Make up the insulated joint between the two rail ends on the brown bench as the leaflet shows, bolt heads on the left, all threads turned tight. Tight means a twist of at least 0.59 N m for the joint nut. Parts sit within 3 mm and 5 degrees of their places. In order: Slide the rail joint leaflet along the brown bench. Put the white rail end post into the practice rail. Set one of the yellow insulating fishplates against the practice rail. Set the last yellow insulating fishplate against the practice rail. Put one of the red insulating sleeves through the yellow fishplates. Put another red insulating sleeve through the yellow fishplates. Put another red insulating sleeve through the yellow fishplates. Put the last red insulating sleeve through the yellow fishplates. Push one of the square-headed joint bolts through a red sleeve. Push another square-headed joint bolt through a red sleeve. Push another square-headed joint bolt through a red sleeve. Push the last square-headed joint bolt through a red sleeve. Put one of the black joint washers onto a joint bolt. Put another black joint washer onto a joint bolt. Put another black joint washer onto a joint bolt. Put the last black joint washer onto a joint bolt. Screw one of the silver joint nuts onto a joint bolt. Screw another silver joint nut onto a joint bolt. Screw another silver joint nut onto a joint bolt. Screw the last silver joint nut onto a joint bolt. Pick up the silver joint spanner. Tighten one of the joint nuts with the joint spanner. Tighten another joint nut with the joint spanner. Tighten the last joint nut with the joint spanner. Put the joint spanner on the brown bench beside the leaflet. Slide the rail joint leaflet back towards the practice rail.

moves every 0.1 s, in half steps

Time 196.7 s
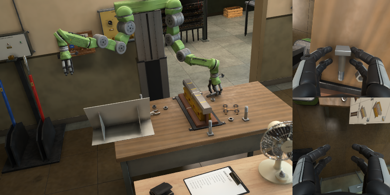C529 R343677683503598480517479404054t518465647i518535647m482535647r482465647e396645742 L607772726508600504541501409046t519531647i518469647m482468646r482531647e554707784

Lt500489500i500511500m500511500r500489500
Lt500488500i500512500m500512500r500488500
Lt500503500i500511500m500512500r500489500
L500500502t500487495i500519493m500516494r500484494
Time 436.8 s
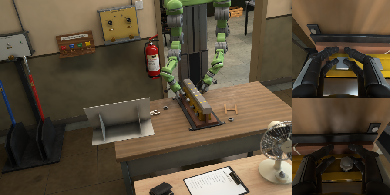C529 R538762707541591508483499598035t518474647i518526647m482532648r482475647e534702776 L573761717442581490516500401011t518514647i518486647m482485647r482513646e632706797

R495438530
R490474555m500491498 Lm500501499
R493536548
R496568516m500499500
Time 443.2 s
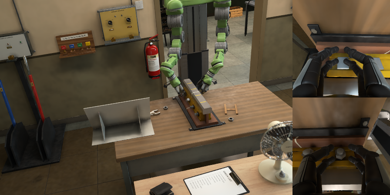C529 R538756713541591507483500599035t519475647i518526647m482526646r482475646e535700781 L573761718442581490516500401011t518514647i518486647m482486646r482514647e632706797

R495560530m500498500
R499570492
R503560466r500502503
R507504454r500507502
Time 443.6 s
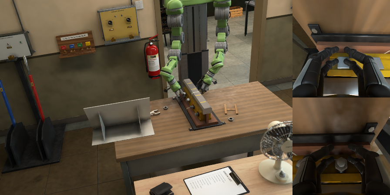C529 R538765709542590508483500599035t519475647i518526647m482525646r482473646e534704779 L572761718442581490516500401011t518514647i518486647m482486646r482514646e632705797

R505448474r500503501
R499432514r500501500
R491452547m500491498e508492541
R491510553m500492498e508518541 Lm500501500r500503502e498498496
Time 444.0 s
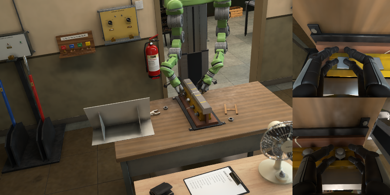C529 R538756711541591507483500599035t519475647i518526647m482527647r482475647e535701780 L572761718442581490516500401011t518514647i518486647m482486646r482514646e632706797

R493560529m500498500
R499572494r500501500 Lr500501501
R504558462r500504501
R507496450r500509500
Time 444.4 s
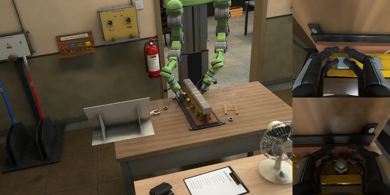C529 R538765709542590508483500599035t519475647i518526647m482525647r482473646e535705779 L572761718442581490516500401011t518514647i518486647m482486646r482513646e632705797

R507442473r500503500
R499432514 Lr500503501
R491452547m500491497
R490512555m500492498
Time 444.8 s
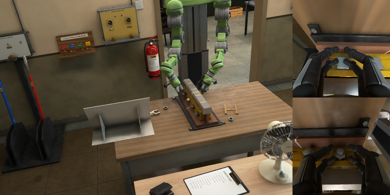C529 R538756713541591507483500599035t519475647i518526647m482526647r482475647e535701780 L572761718442581490516500401011t518514647i518486647m482486647r482514646e632705797

R495560530m500498499 Lr500503501
R499572492
R504556462m500501500 Lr500501501
R505492450r500509500 Lr500501501
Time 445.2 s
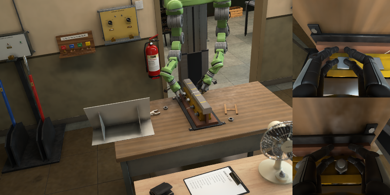C529 R538765708542590508483500599035t519475647i518526647m482525646r482474646e534705779 L572761718442581490516500401011t518514647i518486647m482486647r482514646e632705797

R507442475r500503500
R500432504r500501500 Lr500503502
R494452521m500490498r500499500
R487490527m500490499
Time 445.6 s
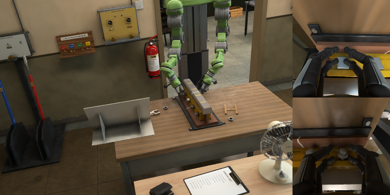C529 R538756710541591507483500599035t519475647i518526647m482526646r482475647e535701778 L572761718442581490516500401011t518514647i518486647m482486647r482514647e632705797

R484508515m500497500
R488510501 Lr500502501
Rm500501500
hold
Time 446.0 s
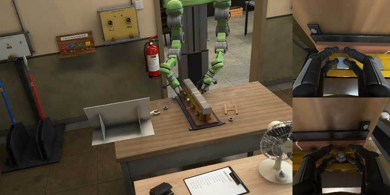C529 R536757710541591508483500599035t519475647i518526647m482524647r482475647e534702779 L572761717442581490516500401011t518514647i518486647m482486647r482513646e632705797

R498500504m500501500
hold
hold
R496496500m500501500 L498498500r500503502
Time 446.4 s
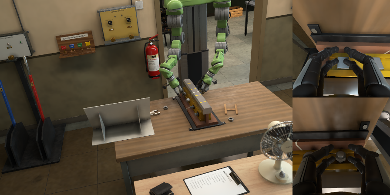C529 R536757710541591507483500599035t519475647i518526647m482525647r482475647e534702779 L572761718442581490516500401011t518514647i518486647m482486647r482514646e632705797

R475482493500502500500t500495500i500504500m500505500r500495500 L512496501
R453470487502508500500 L532492503
R451474485514534499500t500497500 L554488503502496498500r500501500
R463486484526560497500r500499500 L572484503504492496500r500498499
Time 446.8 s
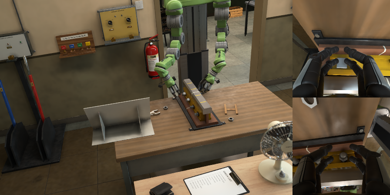C529 R528753708543590507499493600043t519470647i518529647m482530647r482470647e531699775 L580760718443581490518500402011t518514647i518486647m482486647r482516648e634705799

R473494485534574497500 L580482500509484495500
R479496486534576497500 L583480494513476491500r500498499
R481498488537576496500 L581480492515470489500
R481500488537576496500 L581480492515466487500
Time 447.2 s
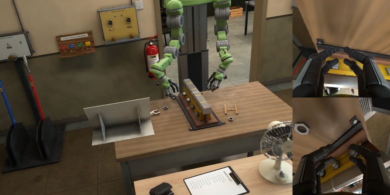C529 R523752704549587505548468581043t519470647i518530647m482530647r482470647e527694771 L596756717449585487535507407011t518514647i518486647m482486647r482514647e637703801

R483500488539574496500 L581480492515462487500
R483500490541574494500 L581478492515458487500
R483498490541574494500 L581480492515454487500
R485500490543574494500 L581480492516452485500
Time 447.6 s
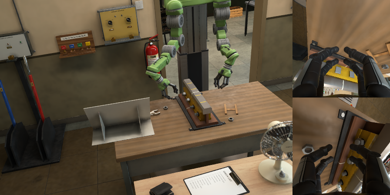C529 R520753701554584502578448534043t519470647i518530647m482530647r482470647e523689767 L613752715461590483562512422011t518514647i518486647m482486647r482514647e638701802

R487500491543572494500 L581480492513452487500
R485500490545570492500 L581480492511450487500
R485498490545570492500 L581480494511450487500
R485498488547570491500 L581480494509448487500
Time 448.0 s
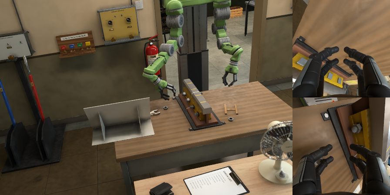C529 R517753699560580500578442475043t519470647i518530647m482530647r482470647e519685764 L630748713475595480586512449011t518514647i518486647m482486647r482514647e640698802

R485500490547570491500 L581480494507450489500
R483500490549568491500 L579480492505450488500
R483500490549566491500 L581480492503452490500
R483500488551566491500 L581480492501454490500
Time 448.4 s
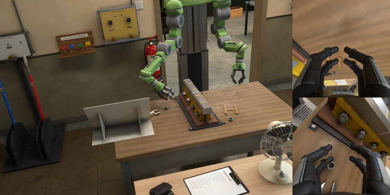C529 R513753696565576498550456425043t519470647i518530647m482530647r482470647e514680759 L647744711489597477598507482011t518514647i518486647m482486647r482514647e641695801

R483500488551566489500 L581480492499458492500
R481500486553566489500 L579480492499462492500
R477502486554564487500 L577482494499466494500
R476508483551558489500 L571482495499472494500
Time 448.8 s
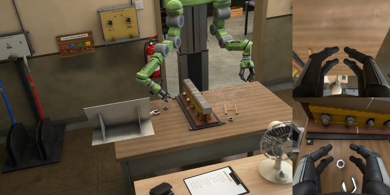C529 R509754693570572496506488401043t519470647i518530647m482530647r482470647e508680755 L663741709500597475600502508011t518514647i518486647m482486647r482514647e643694799

R479524486535540493500 L557486496498480496500
R487538491516520498500 L540490498498486496500
R494530497 L522494500
R498510502500502500500
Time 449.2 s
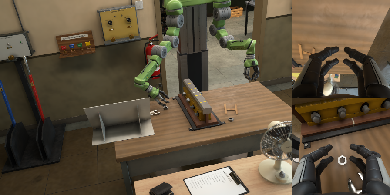C529 R507760691571570495493500400043t519470647i518530647m482530647r482470647e504682750 L670739708504597475599500517011t518514647i518486647m482486647r482514647e645693797

R500498502
Re514544518
Re514544518
Re514544518
Re514544518
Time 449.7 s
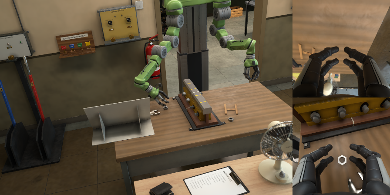C529 R506760691571570495492500400043t519470647i518530647m482530647r482470647e504682750 L670739708504597474599500517011t518514647i518486647m482486647r482514647e645693797

Re514544518
Re514544518
Re514544518
Re514544518 L502500504
R504498502 L504500504
Re514544518
Re514544518
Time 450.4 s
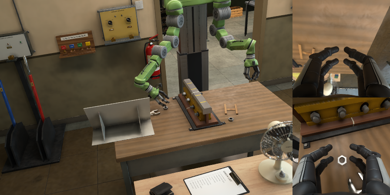C529 R507760691571570495492500400043t519470647i518530647m482530647r482470647e504682750 L670739708504597474599500517011t518514647i518486647m482486647r482514647e645693797

Re514544518
Re514544518
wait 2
R502514502e500514498 Le500498498
R502530500500498502500
R502536500
R500528498
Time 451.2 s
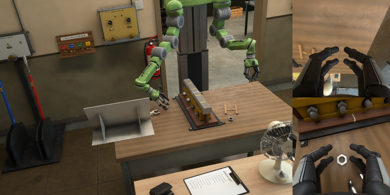C529 R507765691571571495493500400043t519470647i518530647m482530647r482470647e503685749 L670739708504597474599500517011t518514647i518486647m482486647r482514647e645693797

R502526502
R500520502
R502512502
hold
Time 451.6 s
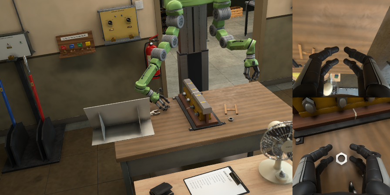C529 R507769690571571495493500400043t519470647i518530647m482530647r482470647e502686747 L670739708504597474599500517011t518514647i518486647m482486647r482514647e645693797

R502498502
hold
Rm500491500r500509500
Rm500489501r500512501
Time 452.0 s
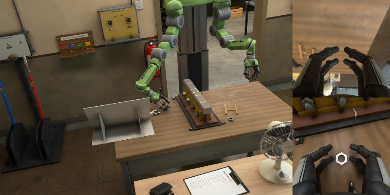C529 R507770690570571495493500400043t519470647i518530647m482528647r482472647e502686748 L670739708504597474599500517011t518514647i518486647m482486647r482514647e645693797

Rm500489501r500512501
Rm500489500r500511500
Rm500486498r500515498
Rm500485497r500515496
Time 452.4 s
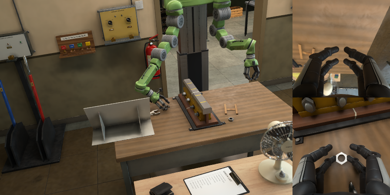C529 R506769690570571495493500400043t519470647i518530647m482521649r482480649e502686748 L670739708504597474599500517011t518514647i518486647m482486647r482514647e645693797

Rm500485496r500515496
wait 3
R508472503e513508515
R514446503502502500500
R525440507520520500500
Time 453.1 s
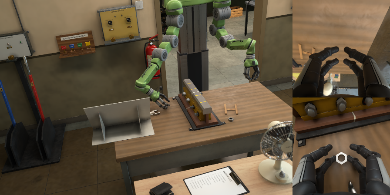C529 R507764690570571495493500400043t519470647i518530647m482521649r482480649e505687750 L670739708504597474599500517011t518514647i518486647m482486647r482514647e645692797

R539454510540538500500e539524530
R545466511552548499500e540530526
R541478510556552500500
R538480506556554500500e523496506
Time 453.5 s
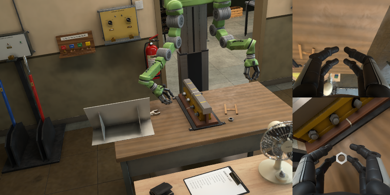C529 R515757692568573497463531413043t519470647i518530647m482521649r482480649e512690756 L670739708504597474599500517011t518514647i518486647m482486647r482514647e645692797

R535486508556554502500
R536484506554554501500e521496506 L500498502e500502498
R535482508554554501500e512498503 Le500502498
R539482510554554503500
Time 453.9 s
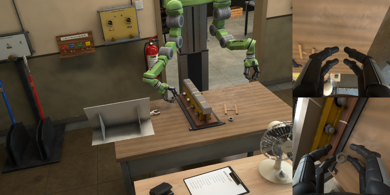C529 R521755693567575500438556445043t519470647i518530647m482521649r482480649e517689758 L670739708504597475599500517011t518514647i518486647m482486647r482514647e645693797

R539482508552552505500e523496508
R537484508544544504500
R531486507532532503500
R519490506516518502500
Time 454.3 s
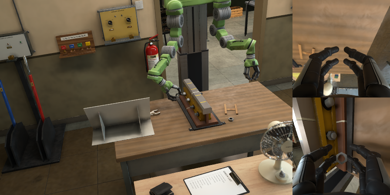C529 R529752694564576503424564489043t519470647i518530647m482521649r482480649e522688761 L670739708504597475599500517011t518514647i518486647m482486647r482514647e645693797

R508496505506506499500
hold
hold
hold
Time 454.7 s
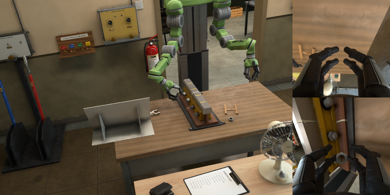C529 R530751695565576503424565496043t519470647i518530647m482521649r482480649e522687761 L670739708504597474599500517011t518514647i518486647m482486647r482514647e645693797

hold
B502498500
B510491500
B522481500
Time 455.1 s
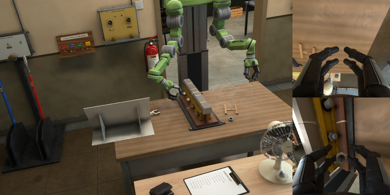C529 R529750693564576503424565496043t519470647i518530647m482521649r482480649e521687759 L669739707504596474599501517011t518514647i518486647m482486647r482514647e644693795

B533472500
B541465499
B547460499
B548459500
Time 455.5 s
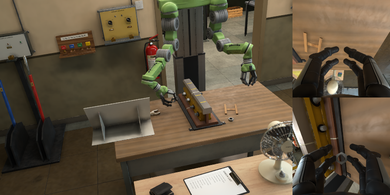C529 R517752672565576503424565496043t519470647i518530647m482521649r482480649e510687742 L657739686504597475599500516011t518514647i518486647m482486647r482514647e634693778

B545462500
B538467500
B530475500
B518485500
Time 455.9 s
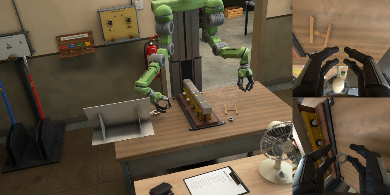C529 R506752655565576503424565496043t519470647i518530647m482521649r482480649e500687724 L647739669504597475599500516011t518514647i518486647m482486647r482514647e623693760

hold
hold
hold
hold
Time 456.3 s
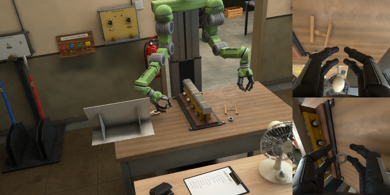C529 R507751656565576503424565496043t519470647i518530647m482521649r482480649e499687722 L647739670504597474599500516011t518514647i518486647m482486647r482514647e622693758

hold
hold
hold
hold
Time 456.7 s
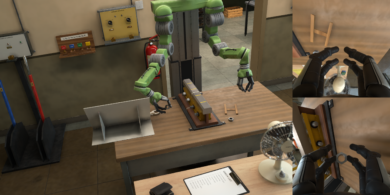C529 R506752655565576503424565496043t519470647i518530647m482521649r482480649e499687721 L646739668504597475599500516011t518514647i518486647m482486647r482514647e622693757

hold
hold
R508500505486484499500 L492502503500504500500
R512502503472466497500 L482506500502508502500
